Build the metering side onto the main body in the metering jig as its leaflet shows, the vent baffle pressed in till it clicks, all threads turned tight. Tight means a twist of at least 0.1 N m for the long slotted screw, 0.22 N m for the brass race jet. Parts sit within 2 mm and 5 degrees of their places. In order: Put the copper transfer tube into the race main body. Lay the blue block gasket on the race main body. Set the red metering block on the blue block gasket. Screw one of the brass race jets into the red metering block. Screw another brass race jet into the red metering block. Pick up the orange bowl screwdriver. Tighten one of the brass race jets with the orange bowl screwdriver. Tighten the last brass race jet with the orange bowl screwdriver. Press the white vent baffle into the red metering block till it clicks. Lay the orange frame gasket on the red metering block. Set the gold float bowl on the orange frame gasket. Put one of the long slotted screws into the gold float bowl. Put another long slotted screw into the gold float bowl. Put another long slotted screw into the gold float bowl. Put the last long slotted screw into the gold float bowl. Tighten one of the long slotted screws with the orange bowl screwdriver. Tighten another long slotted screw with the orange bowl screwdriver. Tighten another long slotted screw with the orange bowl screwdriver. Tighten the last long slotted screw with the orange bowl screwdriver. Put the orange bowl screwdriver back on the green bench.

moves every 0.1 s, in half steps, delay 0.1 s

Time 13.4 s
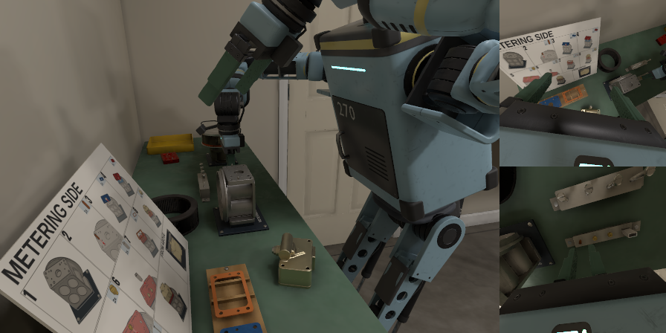C520 R484592483500600500481500598022e497515557 L489518370440577524538500593110e581501315

hold
R500512498
R502526496
R504540494500500498500
R502544494
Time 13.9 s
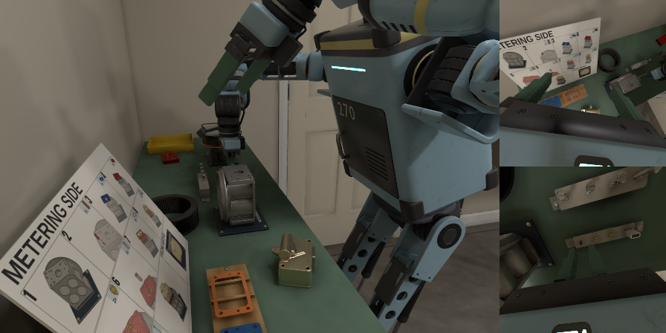C520 R484596483500600500481500598022e496518555 L489518370440577524538500593110e581501315

R502538496
R500526498
R500520500
R500514500
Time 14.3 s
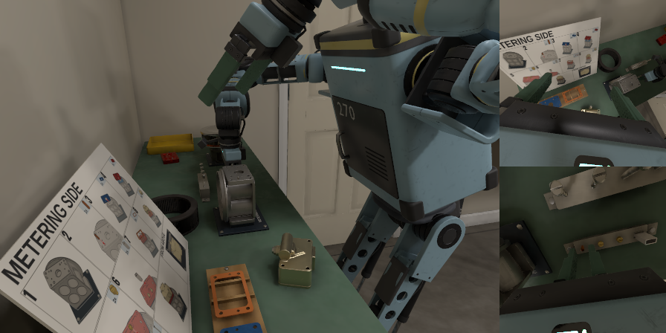C520 R484603482501600500481500598022e496522554 L489518370440577524538500593110e581501315

R500510500
R500506500
hold
hold
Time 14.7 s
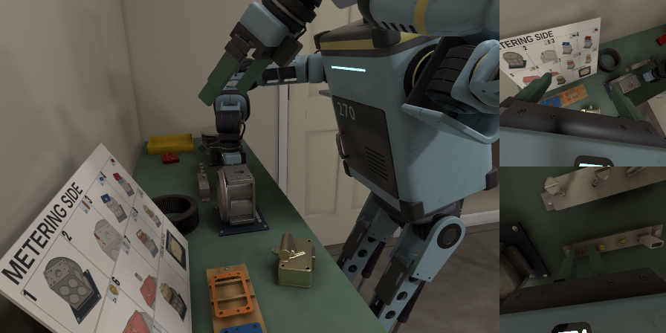C520 R484605482501600500481500598022e496523554 L489518370440577524538500593110e581501315

R500500500500500500478
hold
hold
hold
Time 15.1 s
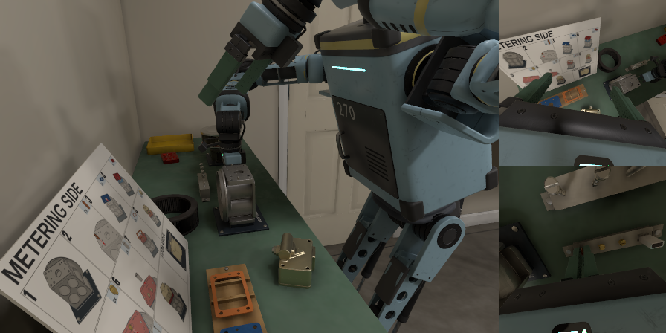C520 R484605482501600500481500598006e496523554 L489518370440577524538500593110e581501315

R500498500
R500484500e500486500
R502466498e500476502
R505438488e498464498
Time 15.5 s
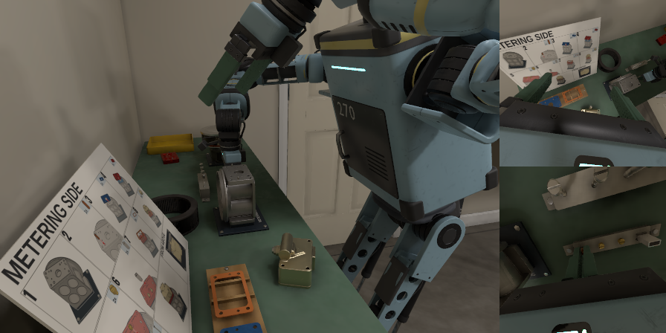C520 R484601482500600500481500598005e496520554 L489517370440577524538500593110e581501315

R505414478
R506402470
R510404467
R512408461
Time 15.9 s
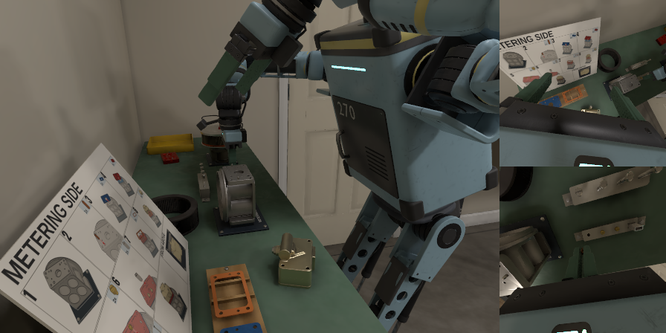C520 R486582476500600500481500598005e495510552 L489518370440577524538500593110e581501315

R515412451e492450465
R518422439
R520430429498500500500
R523446419
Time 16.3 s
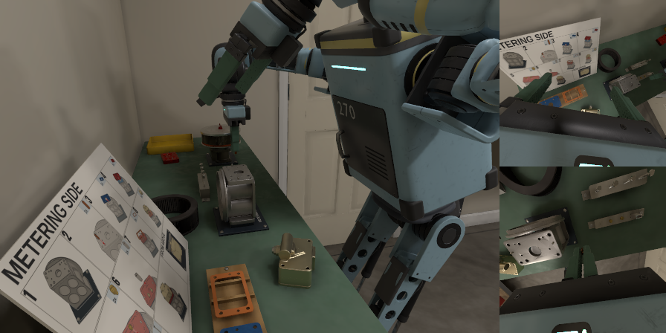C520 R490565464500600500481500598005e493501541 L489518370440577524538500593110e581501315

R525460413
R528484407
R528504407
R523524421e499504420
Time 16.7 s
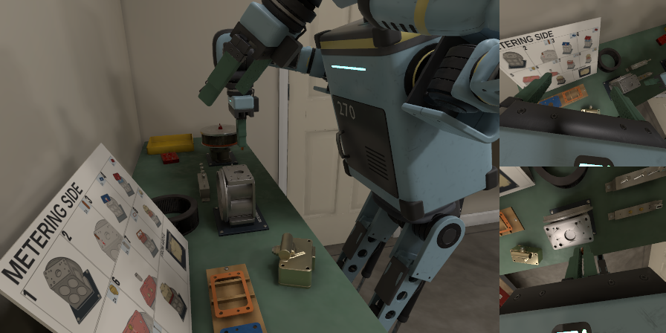C520 R496560444500600500481500598005e490499522 L489518370440577524538500593110e581501315

R518534441e500510438
R510534465
R507526480
R503510490
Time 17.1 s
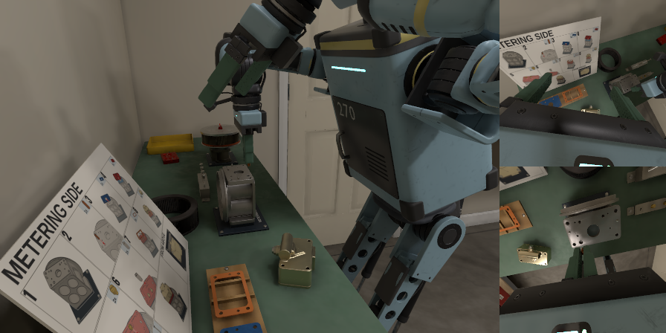C520 R498567435500600499481501598005e490501512 L489517370440577524538500593110e581501315

hold
hold
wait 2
R498502502
R496506502
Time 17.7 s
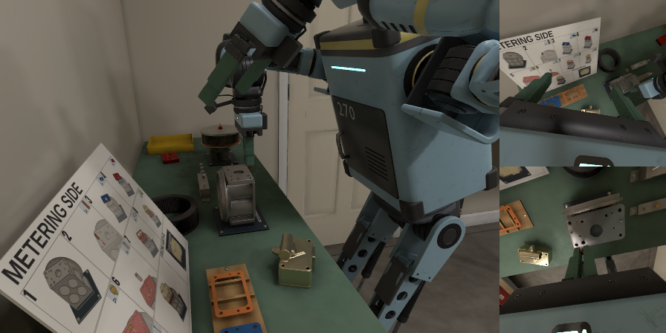C520 R498567435500600499481501598005e490502512 L489518370440577524538500593110e581501315

R496508502
R496510502
R496510502
R498510502
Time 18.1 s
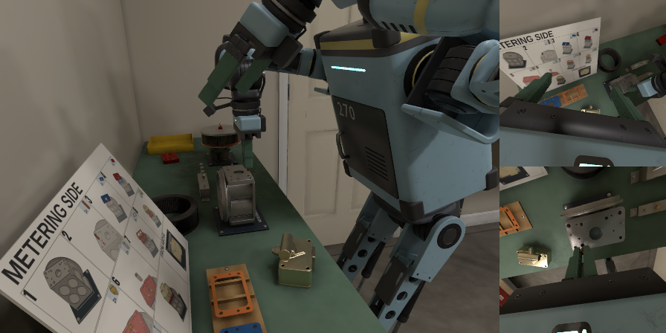C520 R498569435500600499481501598005e490503512 L489518370440577524538500593110e581501315

R498510500
R498510500
R500510500
R500510500
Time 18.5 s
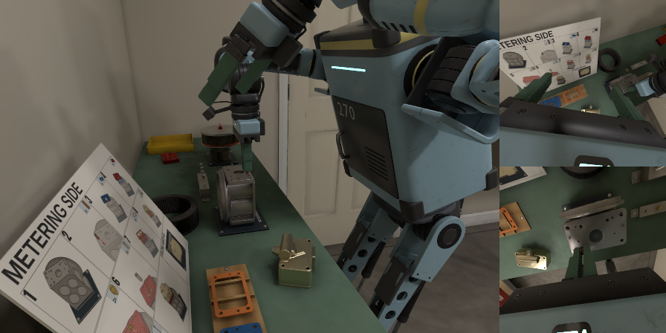C520 R497572435500600499481501598005e490504512 L489518370440577524538500593110e581501315

R500512500
R500512500
R500500500
hold
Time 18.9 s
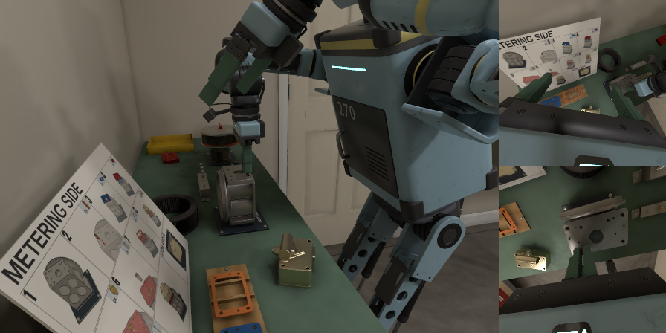C520 R497572435500600499481501598005e490504512 L489518370440577524538500593110e581501315

hold
hold
hold
hold
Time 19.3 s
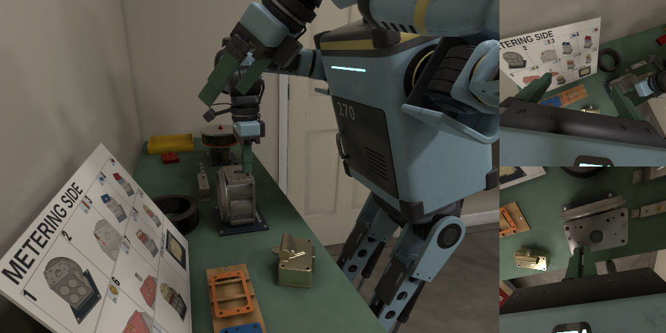C520 R497572435500600499481501598005e490504512 L489517370440577524538500593110e581501315

R500494500
R502488500
R508480502
R514480503
R510488501
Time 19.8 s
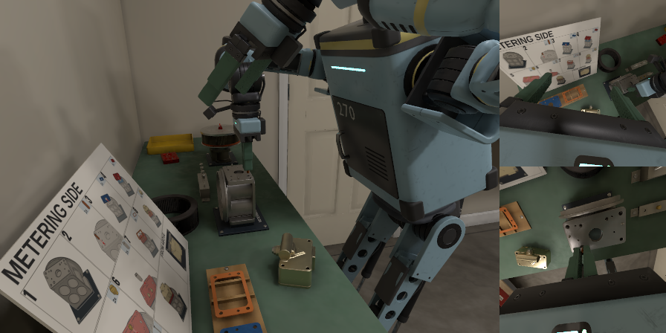C520 R498569435500600499481501598005e490502512 L489518370440577524538500593110e581501315

R504496500502500500500
hold
hold
hold
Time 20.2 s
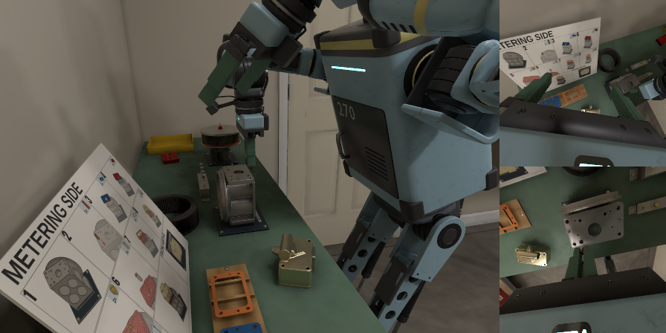C520 R499568435500600500481500598005e490502512 L489518370440577524538500593110e581501315

R498502500
R496506500
R494508498
R492508498
R494508498
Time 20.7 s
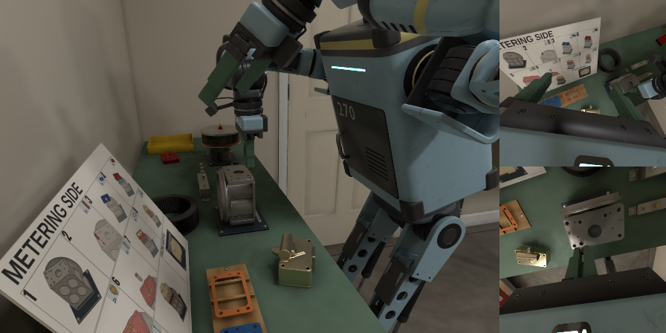C520 R498569435500600500481500598005e490503511 L489518370440577524538500593110e581501315

R496508500
R496508500
R498508500
R500510500
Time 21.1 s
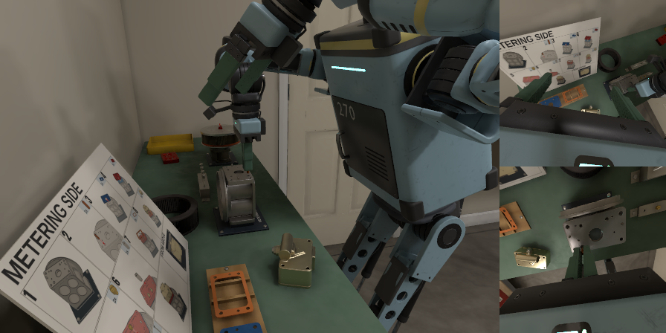C520 R497571435500600500481500598005e490504511 L489518370440577524538500593110e581501315

R500510500
R500510500
R500512500
R500500500
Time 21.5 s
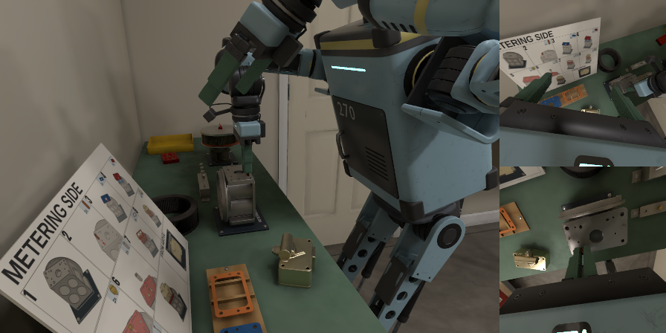C520 R497572435500600500481500598005e490504511 L489517370440577524538500593110e581501315

hold
hold
hold
hold
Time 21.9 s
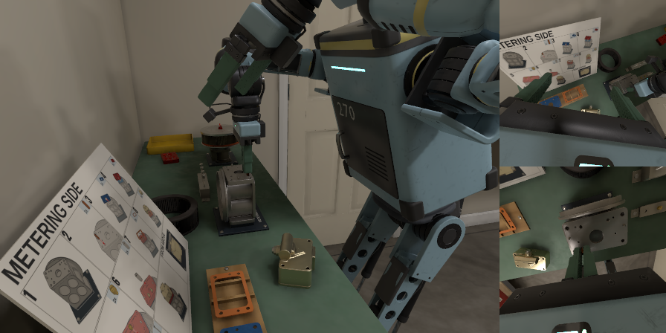C520 R497572435500600500481500598005e490504511 L489518370440577524538500593110e581501315

hold
R500494500
R502488500
R508482500
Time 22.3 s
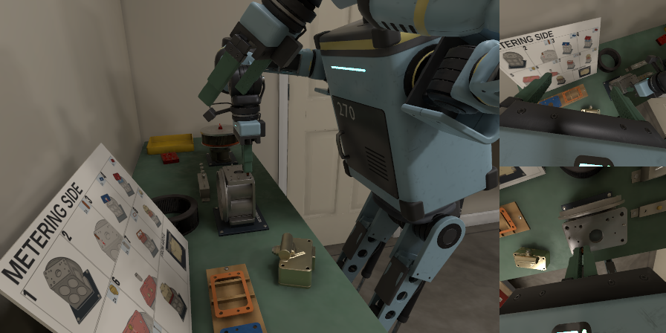C520 R498571435500600500481500598005e490504511 L489518370440577524538500593110e581501315

R512480503
R510486503
L500500500
hold
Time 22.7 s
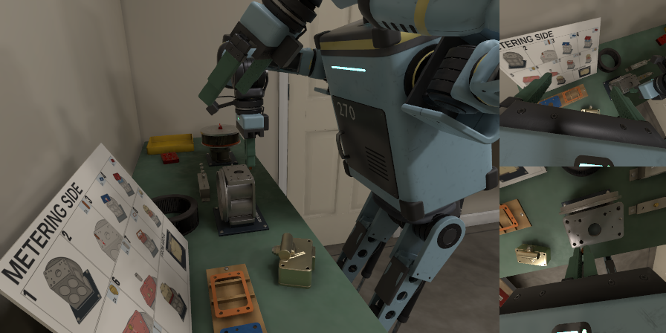C520 R499568435500600500481500598005e490502512 L489517370440577524538500593110e581501315

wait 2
R498502500
R496506498
R494508498
R492508498
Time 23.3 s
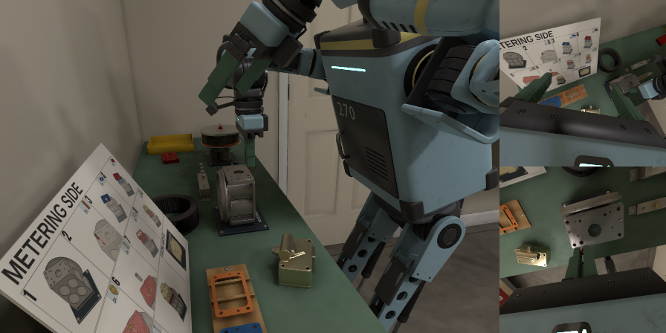C520 R499569435500600500481500598005e490503511 L489517370440577524538500593110e581501315

R492508500
R494508500
R494508500
R498510500
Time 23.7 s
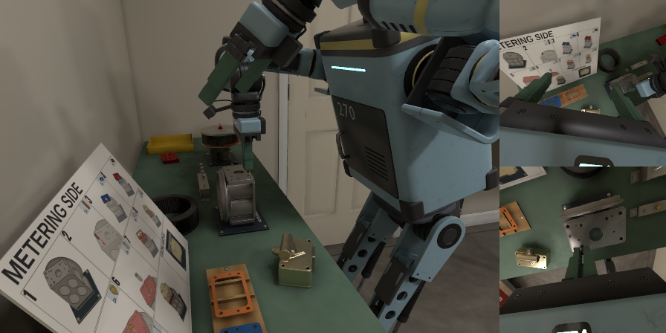C520 R497570435500600500481500598005e490504511 L489517370440577524538500593110e581501315

R500510500
R500510498
R500510498
R500500500
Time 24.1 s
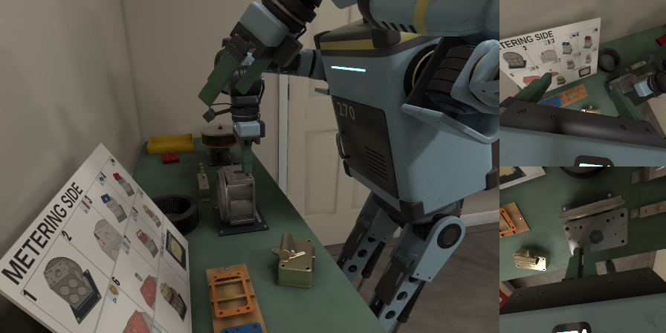C520 R497572435500600500481500598005e490505511 L489517370440577524538500593110e581501315

hold
hold
hold
hold
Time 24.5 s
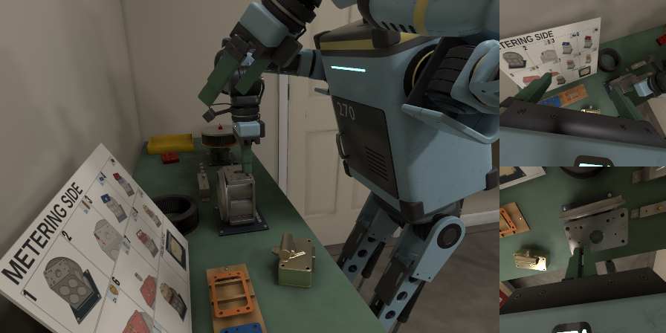C520 R497572435500600500481500598005e490505511 L489517370440577524538500593110e581501315

hold
R500494500
R502488500
R508482500
R514480503
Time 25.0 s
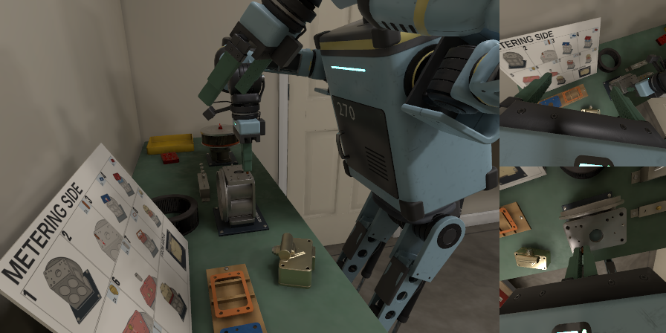C520 R498570435500600500481500598005e490503511 L489517370440577524538500593110e581501315

R510486503
hold
hold
hold
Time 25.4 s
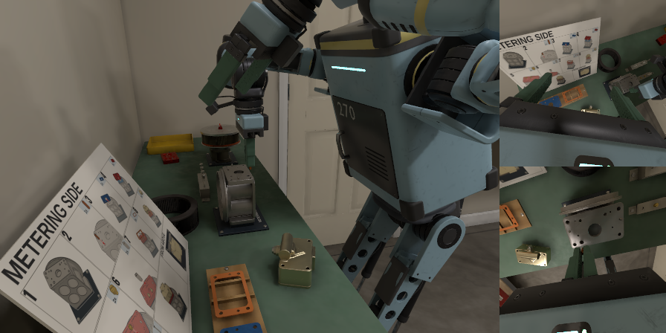C520 R499568435500600500481500598005e490502512 L489518370440577524538500593110e581501315

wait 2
R498504500
R496508498
R494508498
R494508500
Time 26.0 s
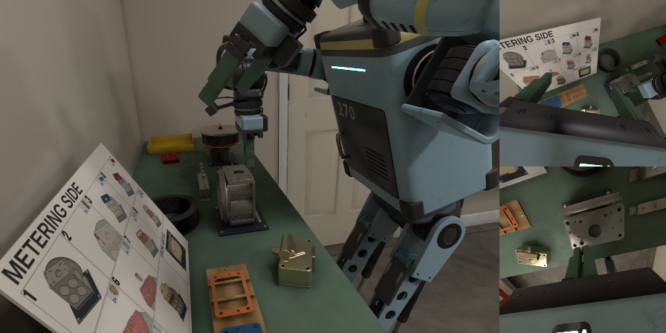C520 R499569435500600500481500598005e490503511 L489517370440577524538500593110e581501315

R494508500
R496510500
R498510500
R500510500
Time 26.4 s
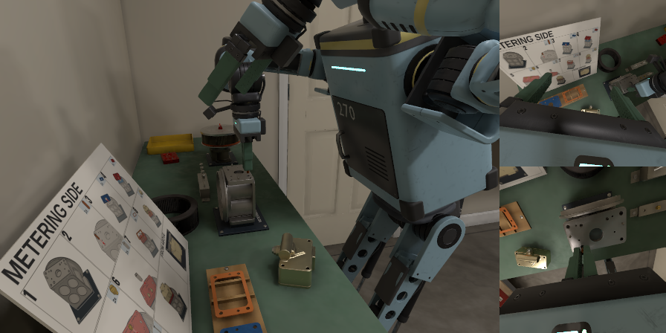C520 R498571435500600500481500598005e490504511 L489517370440577524538500593110e581501315

R500508500
R500510500
R500510500
R500512500
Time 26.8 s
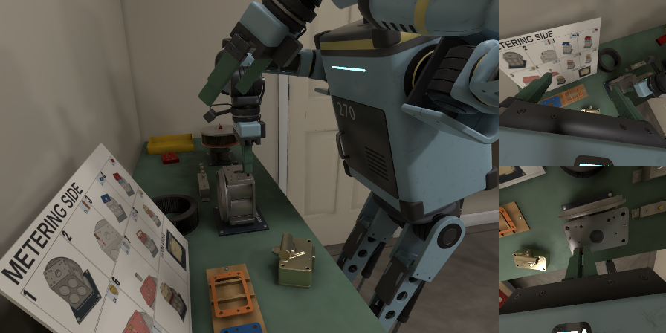C520 R498573435500600500481500598005e490506511 L489517370440577524538500593110e581501315

R500510500
R500510500
hold
R500500500
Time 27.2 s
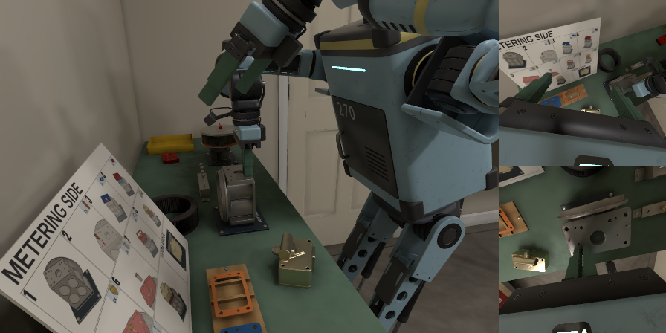C520 R498574435500600500481500598005e490506511 L489517370440577524538500593110e581501315

hold
hold
hold
hold
hold
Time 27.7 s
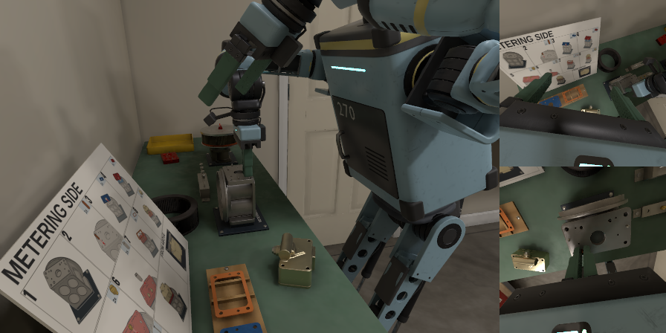C520 R498574435500600500481500598005e490506511 L489517370440577524538500593110e581501315

R500500500500500500512
hold
hold
hold
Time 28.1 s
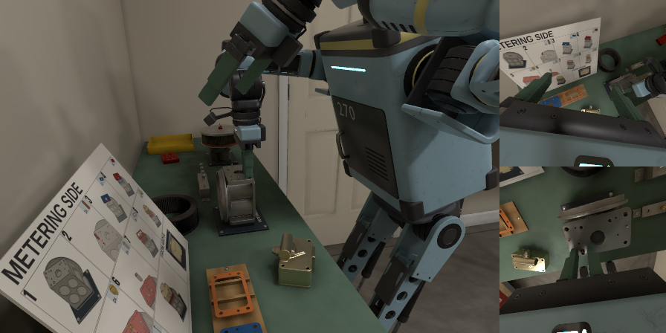C520 R498574435500600500481500598017e490506511 L489517370440577524538500593110e581501315

R500498500 L500504498500502500469
R500486500 L503520486500508500500
R500472500 L506540472498514498500
R500464500 L509560458496522496500
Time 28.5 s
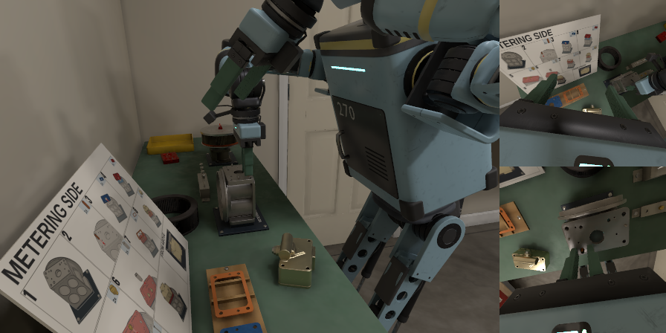C520 R498571435500600500481500598017e490505511 L489522367442577527543501590079e584504314

R498464506498500502500 L509574448496528496500
R482458533495492510500 L509580444498530496500
R466450564491486515500 L511580445498530496500
R459446580489482519500 L511578447496530496500
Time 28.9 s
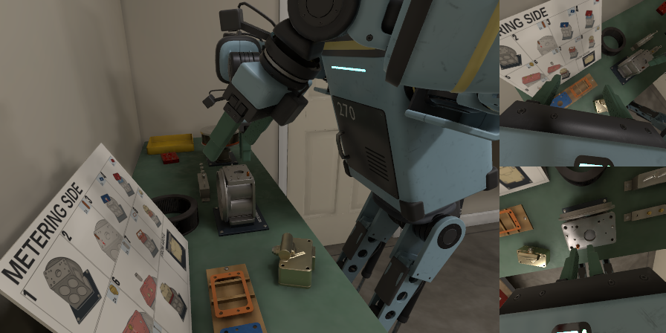C520 R494562442493600496476502597017e490499521 L492539356452579537561500579079e590511313

R459446584489482521500 L511578449496530496500
R459446580491482521500 L511578447498530498500
R459446578491482519500 L511580445500530500500
R461446580491482519500e538488606 L511580445500532500500
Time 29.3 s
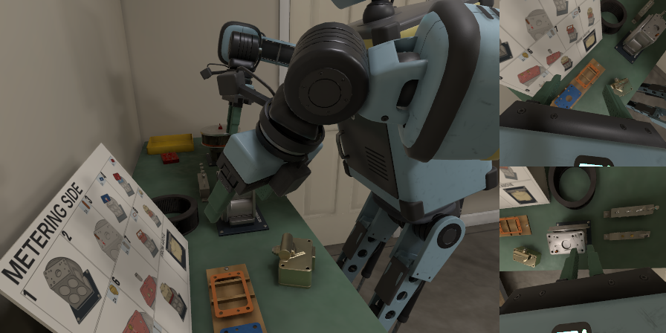C520 R485550459479597486462505592017e495495545 L494556344463581546578500563079e592514313

R461446580491482521500e546490605 L511578447500532500500
R459444580489482521500 L511576447502530502500
R459444580489482519500 L511578445504530502500
R461446580491482519500 L511580445504530502500e454514503
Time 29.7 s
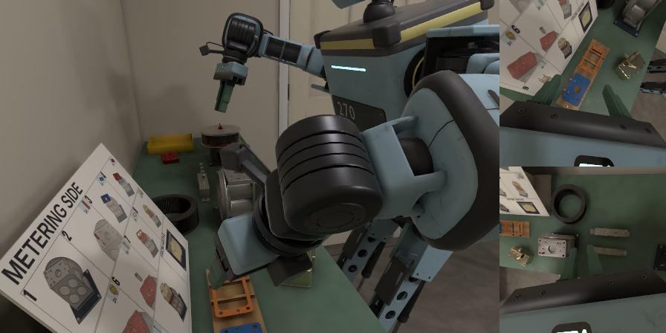C520 R477538477467591474449506586017e506495567 L497573332474579555590499543079e586518313

R461446580491482521500 L509576446504530502500
R461446580489482521500e568522576 L509564452504526504500
R461444580489482521500e570516566 L508556460502522502500
R468450570491484517500e557516549 L506542472500516500500
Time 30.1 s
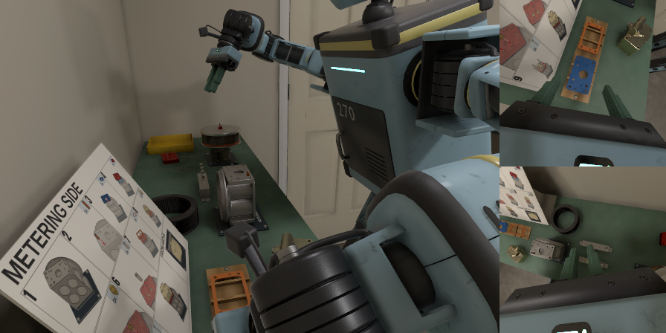C520 R468526494457582462437503577017e521500584 L499587322484577562597500525079e575522315

R472460558493488516500 L503526484500510500500
R480474541495492510500 L503514490
R488480525496494506500 L500502496
R493492512498498504500
